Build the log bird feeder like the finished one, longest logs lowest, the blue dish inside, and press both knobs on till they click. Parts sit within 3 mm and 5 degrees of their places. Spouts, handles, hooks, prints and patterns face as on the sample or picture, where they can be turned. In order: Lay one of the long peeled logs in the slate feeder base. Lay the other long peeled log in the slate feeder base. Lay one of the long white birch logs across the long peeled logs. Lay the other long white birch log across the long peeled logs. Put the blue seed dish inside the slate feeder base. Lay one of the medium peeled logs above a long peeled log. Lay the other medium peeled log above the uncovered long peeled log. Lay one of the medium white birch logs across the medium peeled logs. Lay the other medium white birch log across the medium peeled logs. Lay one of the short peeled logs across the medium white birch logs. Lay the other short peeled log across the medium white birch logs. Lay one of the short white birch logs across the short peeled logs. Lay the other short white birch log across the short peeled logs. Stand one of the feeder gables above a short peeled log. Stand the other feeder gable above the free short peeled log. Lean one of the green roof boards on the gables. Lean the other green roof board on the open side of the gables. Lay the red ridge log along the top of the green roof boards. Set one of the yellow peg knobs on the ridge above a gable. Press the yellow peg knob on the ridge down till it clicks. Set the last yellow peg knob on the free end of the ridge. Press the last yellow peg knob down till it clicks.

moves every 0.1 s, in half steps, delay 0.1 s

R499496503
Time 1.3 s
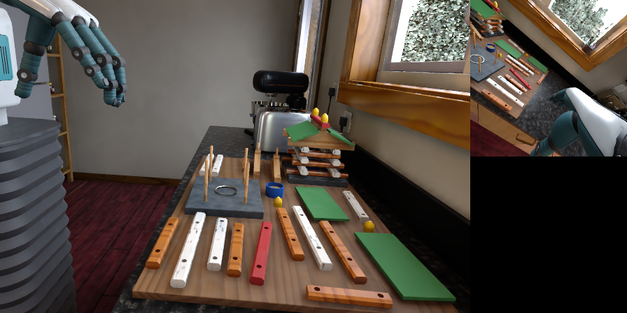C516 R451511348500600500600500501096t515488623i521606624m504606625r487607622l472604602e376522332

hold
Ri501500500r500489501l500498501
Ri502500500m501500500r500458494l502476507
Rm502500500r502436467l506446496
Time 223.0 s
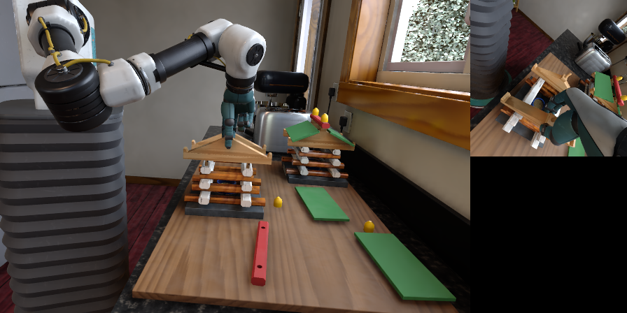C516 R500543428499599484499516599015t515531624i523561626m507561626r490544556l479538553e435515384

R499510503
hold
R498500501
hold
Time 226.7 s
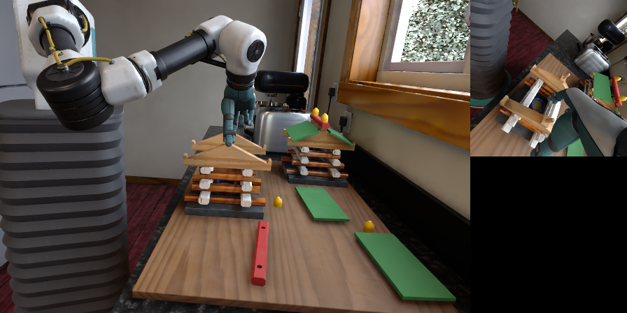C516 R501540428499599484499516599096t515489623i524603625m506605625r490540566l479539559e435514384

R548462514504532498500
R573490519504548495500
R591512523506562495500
R598524524505566493500
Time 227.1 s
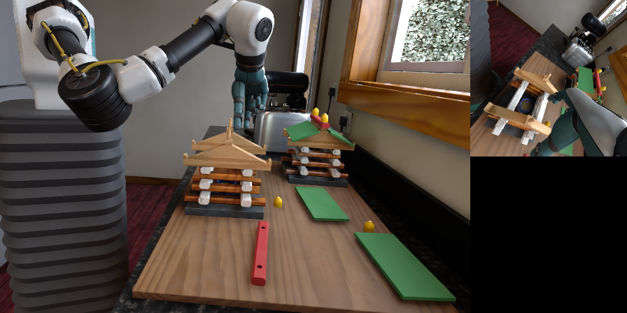C516 R509532430497599486519514597096t515489623i524603625m506605625r490540566l479539559e442518391

R599532523505568493500
R599538523504568491500
R597542522503568492500
R597548522503568492500
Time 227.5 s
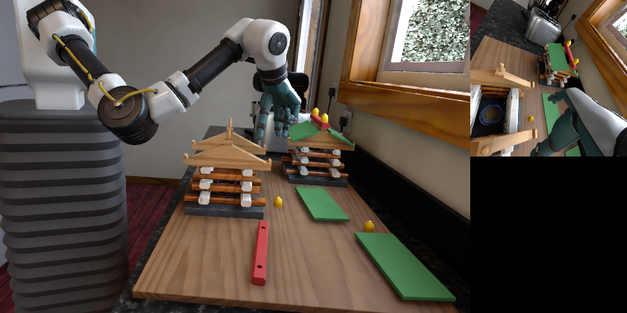C516 R529538434496600492560509579096t515489623i524603625m506605625r490540566l479539559e450528408

R598554524504570491500
R597562522504568491500
R594572522504566491500
R586578519503562492500
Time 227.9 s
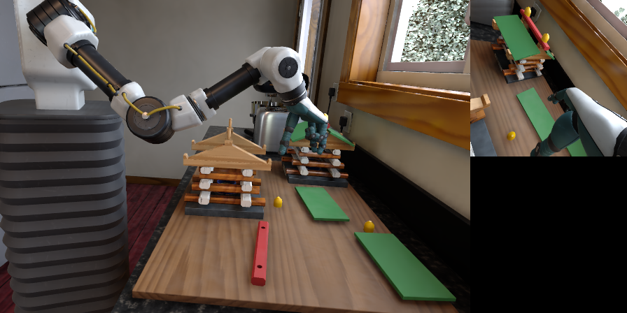C516 R548549439497600498590503544096t515489623i524603625m506605625r490540566l479539559e456532428

R569582516501550493500
R547580512499536494500
R526570507499522494500
R510554502
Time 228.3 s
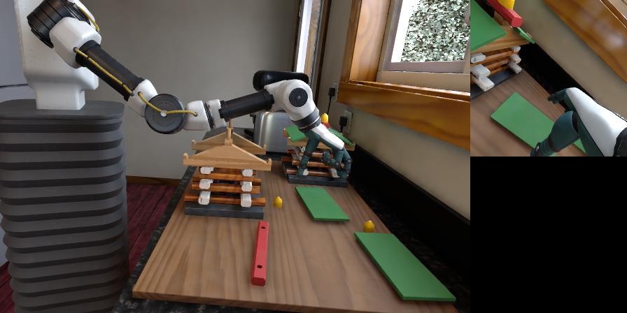C516 R563565443500600500599500510096t515489623i524603625m506605625r490540566l479539559e461531442

R502534499
hold
hold
hold
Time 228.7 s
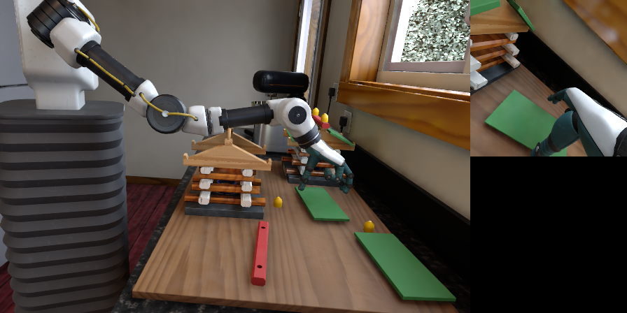C516 R565573443502600500600498506096t515489623i524603625m506605625r490540566l479539559e460531444

hold
hold
R496496500
hold
hold
R496496500
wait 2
R494510501
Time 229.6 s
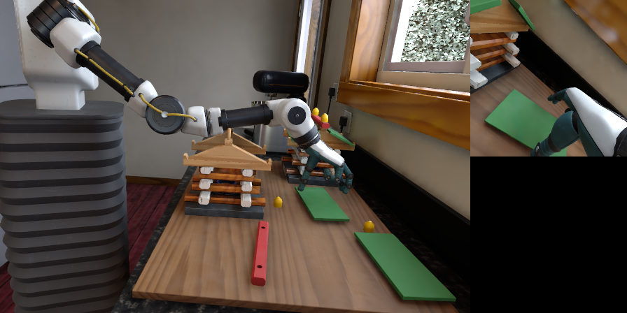C516 R565573442502600500600498506096t515489623i524603625m506605625r490540566l479539559e460532444

R492524502500502500500
R492534502
R496530502
R496528502
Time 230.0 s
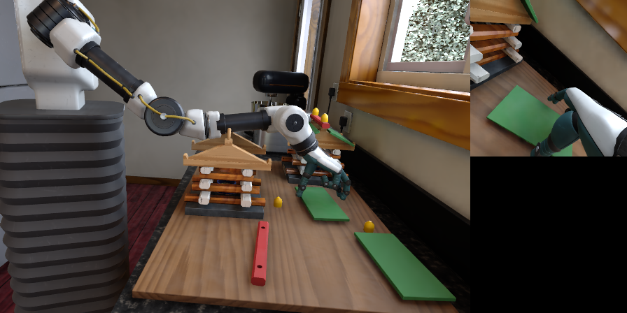C516 R564579442502600500600498505096t515489623i524603625m506605625r490540566l479539559e459533444

R496522502
R496512500
hold
hold
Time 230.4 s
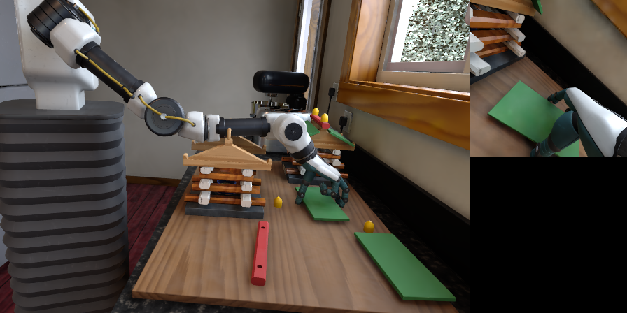C516 R564583442502600500600498505096t515489623i524603625m506605625r490540566l479539559e459533445

hold
Rt500509501i500496500m500495500
Ri500496500
Ri500497500
Rt499500500i500506498m500495500
Rm500495500
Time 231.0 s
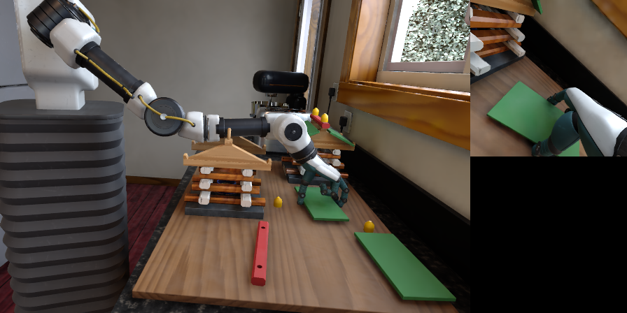C516 R564583442502600500600498505089t515495624i523598627m506601625r490540566l479539559e459533445

Rt500500501m500495500
Rm500495500
Rt501502500i501503499m500499500
Rt501512501i500499500m500496500r500500499l500500499
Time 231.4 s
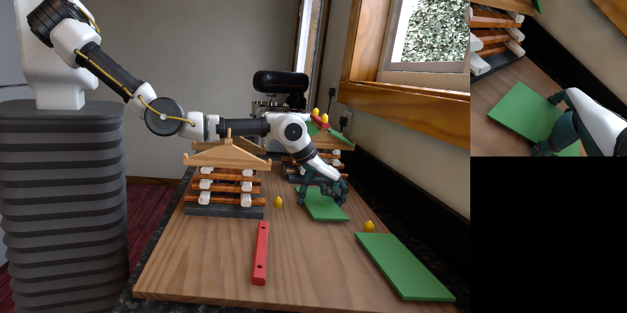C516 R564583442502600500600498505090t515494624i523600626m506596625r490540566l479539559e459533445

Rt501522502i500494502m500492500r500500497l501500497
R496494502t500525502i500492502m500488500
R496482502m500487499r500500497
R496466502t499522500i500492501m500485499r500500497l501500498
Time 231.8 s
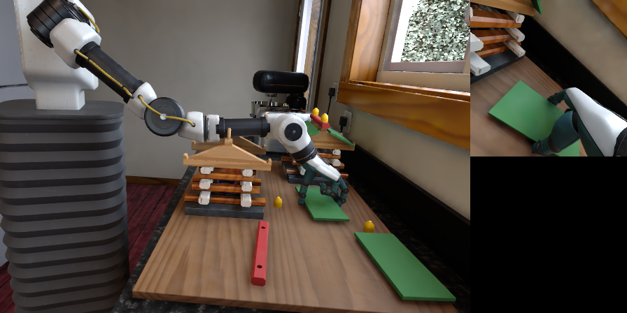C516 R564583442502600500600498505084t516499625i523599627m506596625r490540563l479539557e459533445

R495446498502508504500l500500498
R489434492504520507500r500500497l500500498
R481418485506536512500r500500497l500500498
R475408481509546518500
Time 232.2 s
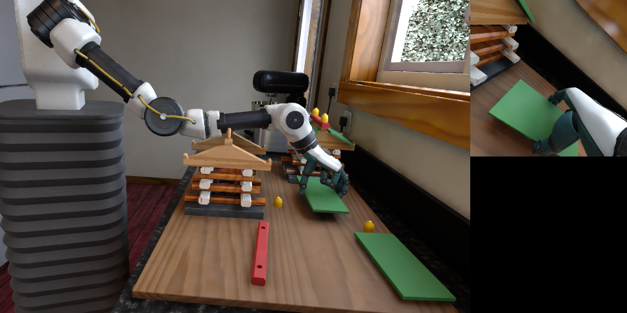C516 R563575442500600501600500499083t515499625i524597626m507596625r490540560l479539555e459533444

R473400478511554521500t500523501r500501498l500501498
R471398474512558523500
R468396473512562523500
R467398474512560523500r499501499l500501499
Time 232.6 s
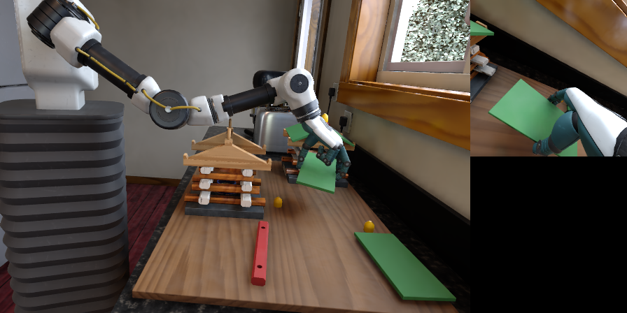C516 R558557437489599510593514466083t515499625i524597626m507596625r491540558l479540552e463527444

R468402476512560523500
R469406475512558523500
R472414476511552521500i500494502r500501499l500501499
R475430481509542518500
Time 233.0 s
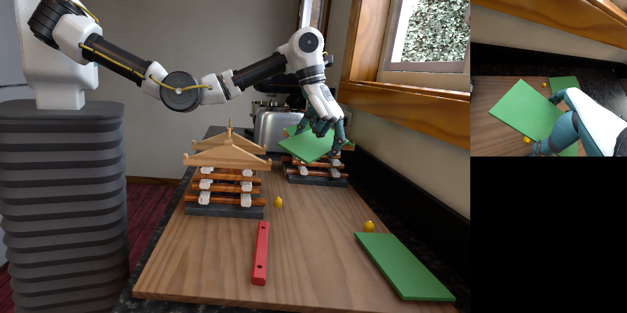C516 R552538433482595525568531434083t515499625i524597626m507596625r490541557l478541552e470515444

R480448488506532512500
R485464492505522509500t500522501i499492502r500502499
R489480497
hold
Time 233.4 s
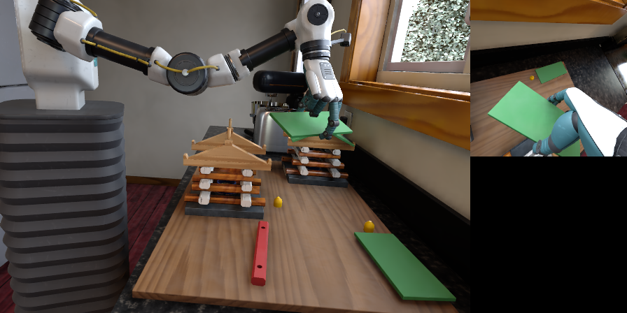C516 R549527430480592535547540422084t515498625i524598627m507596625r490542556l478542551e473505444

R496496502498500501500
hold
hold
hold
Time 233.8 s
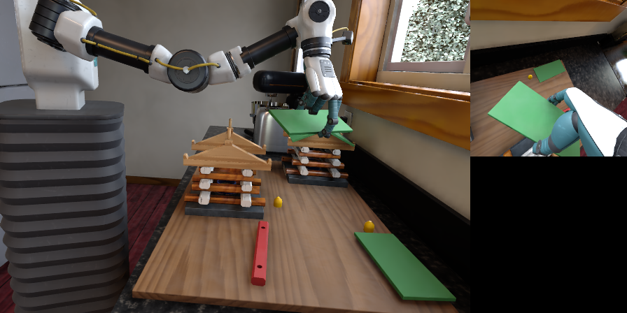C516 R549527430479591535546540421084t515498625i523598627m507596625r490543555l478542551e474504444

hold
B498498503
B495496506
B492493510
B489490512
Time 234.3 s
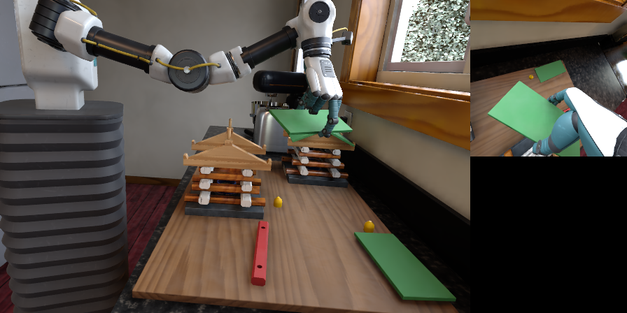C516 R549527431479591534547540421084t515498625i523598627m507596625r490543555l478542551e473504444

B487488515
B484486518
B482484521
B480481524
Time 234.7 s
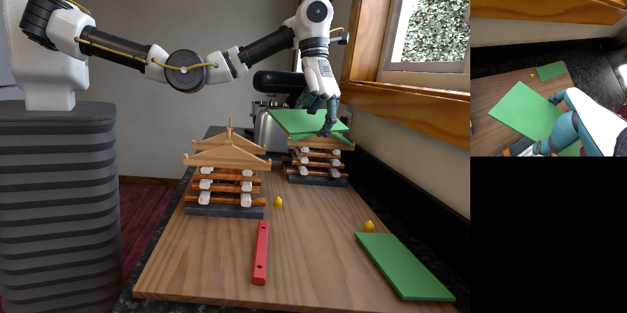C516 R547527431477591533550540424084t515498625i523598627m507596625r490543555l478542551e472505442

B478479527
B476477530
B474475532
B472474534
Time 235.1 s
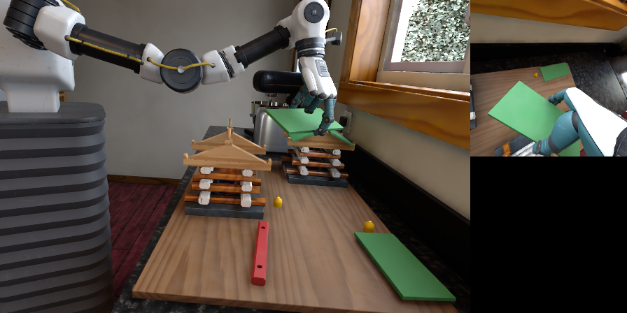C516 R546527434475591531556540428084t515498625i523598627m507596625r490543555l478542551e470504438

B470472537
B468470539
B467468540
B466467541
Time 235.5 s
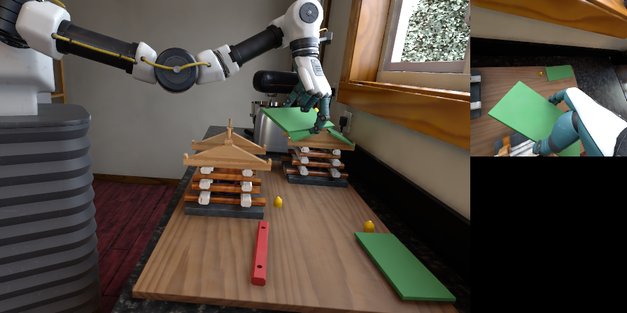C516 R543527437472592529564540434084t515498625i523598627m507596625r490543555l478542551e467504433

B465466544
B464465545
B462464546
B462463547
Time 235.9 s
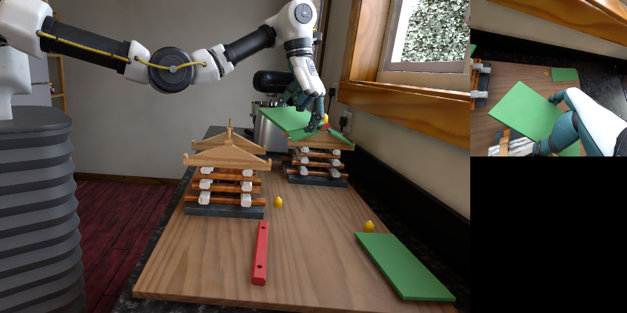C516 R539527440468591525571540443084t515498625i523598627m507596625r490543555l478542551e464504427

B461462548
Ri500493502 B461462548
B461463548
B461462548
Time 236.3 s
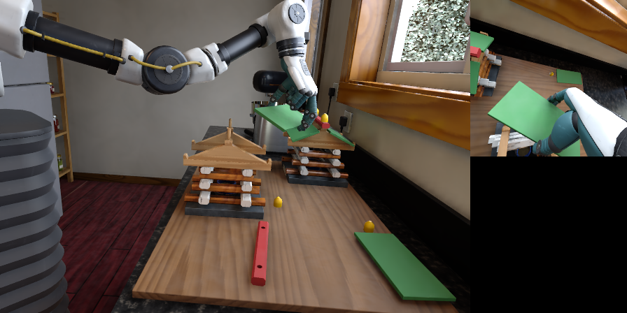C516 R535527442465591520578540453084t515498625i524598627m507596625r490543555l478542551e462504420

B461462548
B461462548
B462463547
B463464546
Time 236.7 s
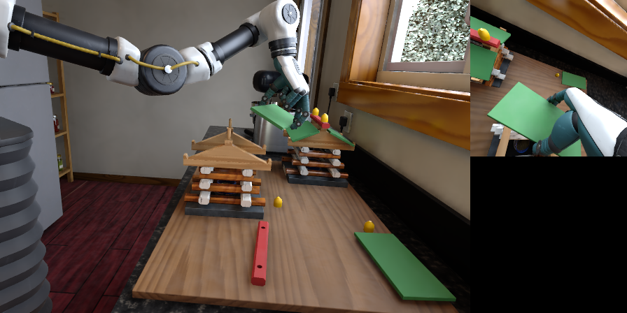C516 R530527444463591515584540464084t514498625i524597627m507596625r490543555l478542551e461504412

B463465546
B464466544
B465466543
B467468541
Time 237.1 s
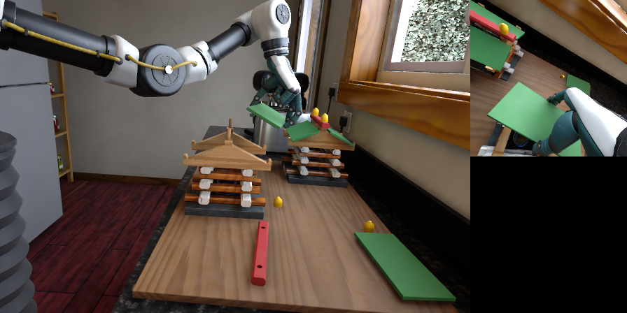C516 R525527446461591510588540475084t514498625i524597627m507596625r490543555l478542551e461504405

B468469539
B470471537
B471473535
B473475533
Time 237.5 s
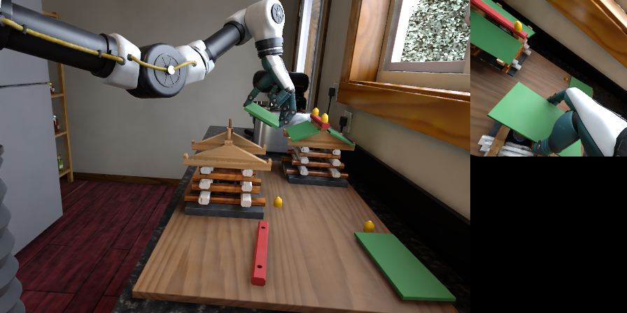C516 R522527446460591506590540485084t514498625i524597627m507596625r490543555l478542551e463504399

B475476530
B477479528
B479481525
B481483523
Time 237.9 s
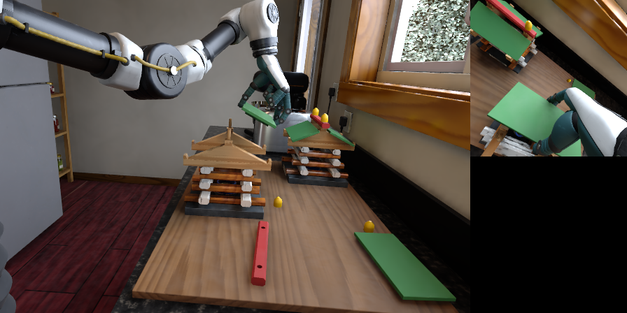C516 R518527447460591503591540493084t514498625i524597627m507596625r490543555l478542551e464504394

B484485519
B487488516
B489490513
B491492511
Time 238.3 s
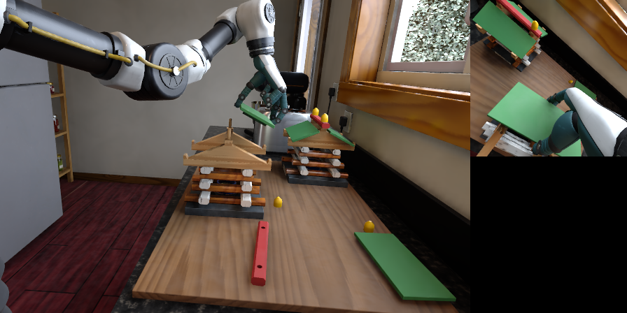C516 R516527447460591500591540498084t514498625i524597627m507596625r490543555l478542551e464504391

Rt501523501i500495501m499486500 B494495507
B497497504
hold
hold
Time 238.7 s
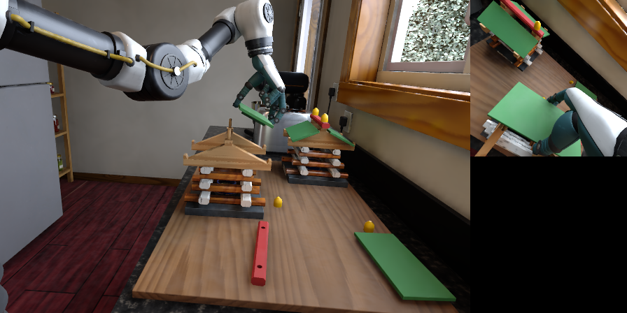C516 R515527447460591500591540500084t514498625i524598627m506595626r490543555l478542551e465504390

hold
hold
hold
R496512493
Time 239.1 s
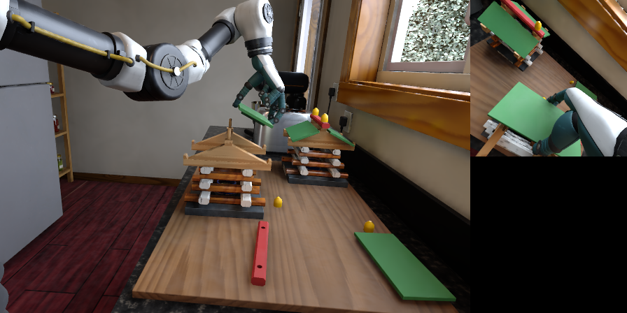C516 R515527447460591500591540500084t514498625i524598627m506595626r490543555l478542551e465504390

R495532491
R496558488
R496566488
R496562488
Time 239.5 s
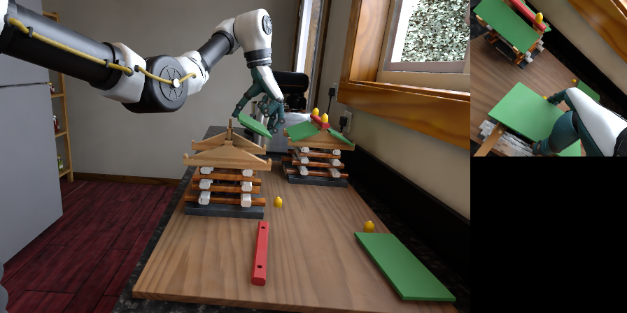C516 R515535446460591499591540500084t514498625i524598627m506595626r490543555l478542551e465509387

R496542493
R497520495
R496504497
hold
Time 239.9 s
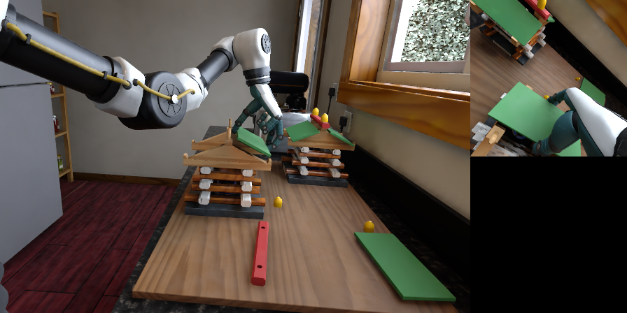C516 R515543444460591500591540500084t514498625i524598627m506595626r490543555l478542551e465516384

hold
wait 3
R496498497504500498500
R495502498505502497500
R495508498506502495500
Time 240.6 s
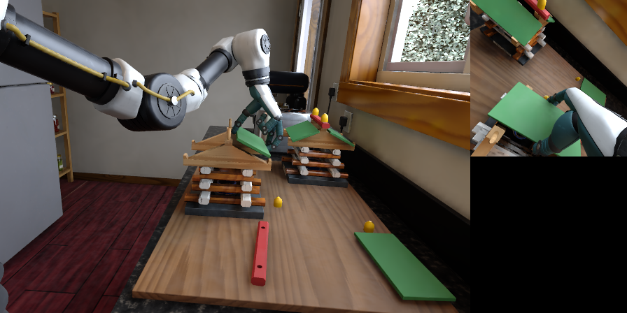C516 R515544445460592501592540500084t514498625i524597627m506595626r490543555l478542551e465517384

R495510498504502495500
R496514497
R497512499
hold
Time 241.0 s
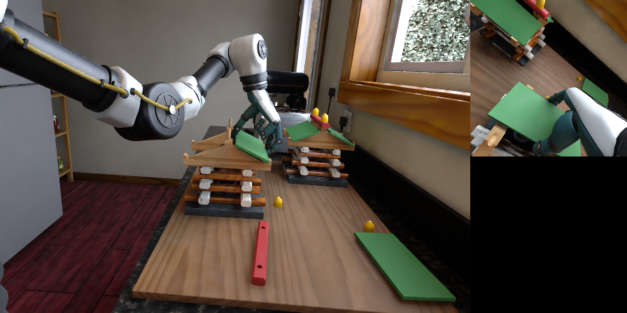C516 R515547445462593503593538500084t514498625i524597627m506595626r490543555l478542551e465521382

R496500497
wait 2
Rt500512501i500497501m500493500
Rt499500500i500501500m500499500
Rt500498500i500502499m500502500
Rt500496500m500504500
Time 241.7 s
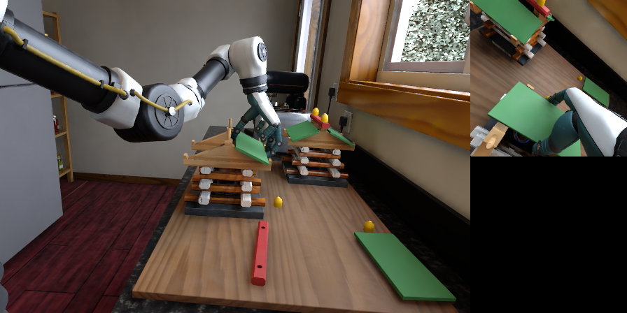C516 R515548445462592503593538500085t514497625i524598627m506596626r490543555l478542551e465521381

Rt501494499i500503499m500509500r500499502l500499501
Rt501493499i500507498r500496504l501497503
Rt501496499i500510497r500499505l500499504
Ri500507498r500499503l500499503
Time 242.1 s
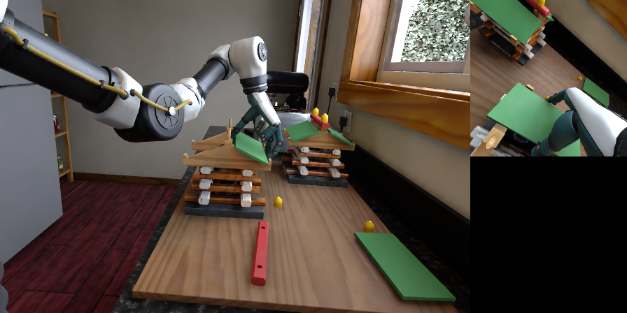C516 R515547445462593503593538500096t515491624i523599626m506604626r490542557l478541552e465521382

Rr500500506l501499505
Ri500499500
R497488499r500499505l501500504
R498472496r500500502l500500502
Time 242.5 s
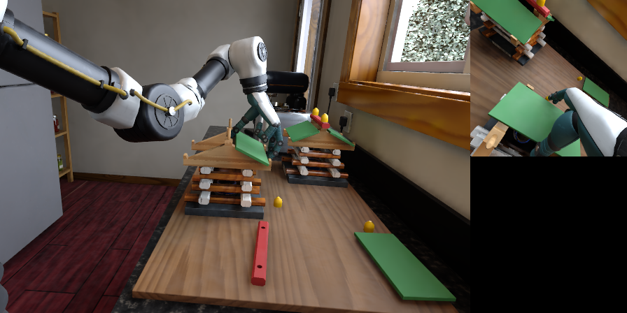C516 R515547445462593503593538500096t515488623i524605624m506605626r490540564l479539558e465521382

R511462483501500497500
R537468459501500493500
R567484432501500488500
R584502414499498485500
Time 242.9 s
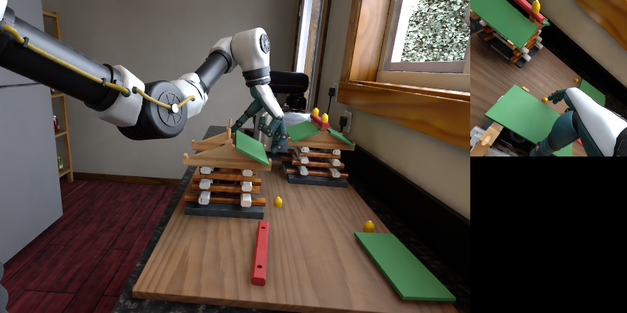C516 R518542442464593504593536500096t515488623i523604624m506606626r490540566l479539559e467520380

R593514405498498483500
R593522405498498483500
R591526406498498483500
R590528407499498485500
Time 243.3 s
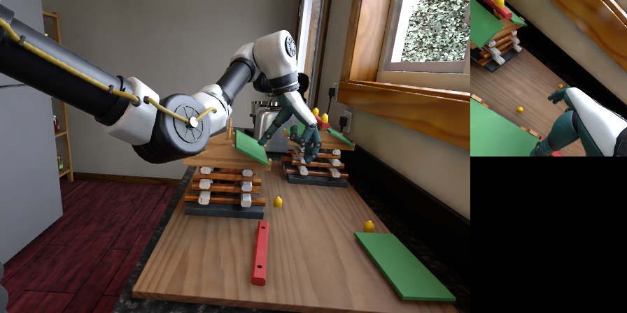C516 R537545424474597502597526501096t515488623i523605624m506606626r490540566l479539559e479525365

R591530406501498484500
R591532406500498482500
R590536407500498482500
R589538410499500485500
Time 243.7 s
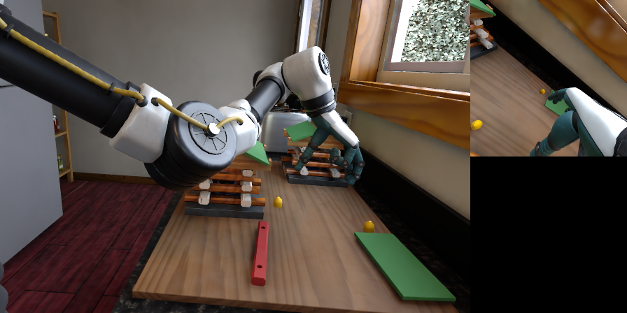C516 R556552406485599502599515502096t515489623i523605624m506606626r490540566l479539559e489525345

R589542410499500485500
R587546411498500483500
R578550420499498485500
R567550432500498487500
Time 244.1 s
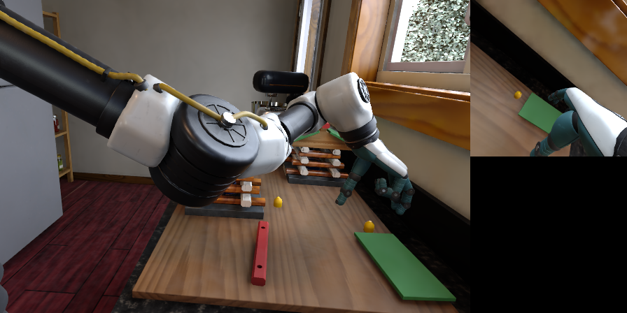C516 R575561388495600501600505503096t515489623i524605624m506606626r490540566l479539559e494521330

R545548452500500491500
R520542474499500494500
R503530492
hold
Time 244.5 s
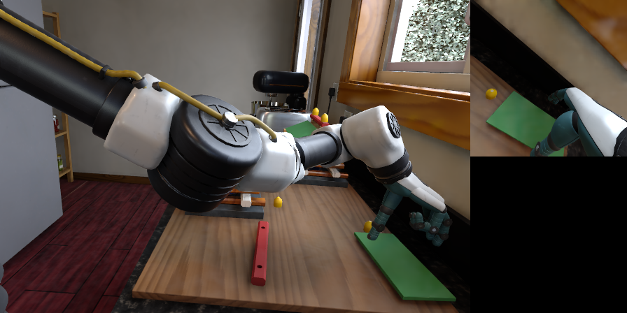C516 R586571378501600500600499504096t515489623i523605624m506606626r490540566l479539559e494522328

hold
hold
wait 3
R496496500
R494496501
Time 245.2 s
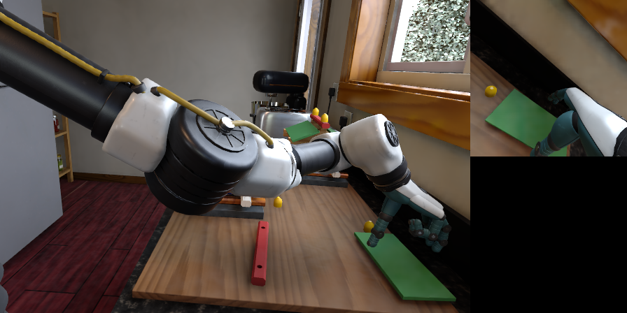C516 R586573378502600500600498504096t515489623i523605624m506606626r490540566l479539559e493523329

hold
hold
hold
R495510498
R493524499
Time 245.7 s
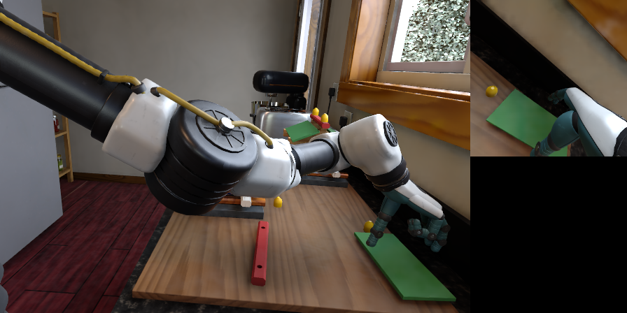C516 R586573378502600500600498504096t515489623i523605624m506606626r490540566l479539559e493523329

R493534499
R495532498
R497526499
R496522500
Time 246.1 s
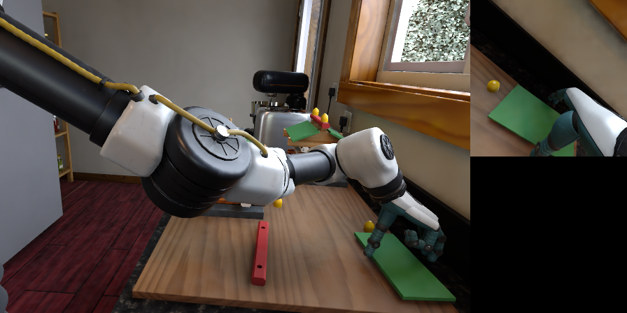C516 R585580378502600500600498504096t515489623i523605624m506606626r490540566l479539559e491525332

R496510500
R495502498
hold
hold
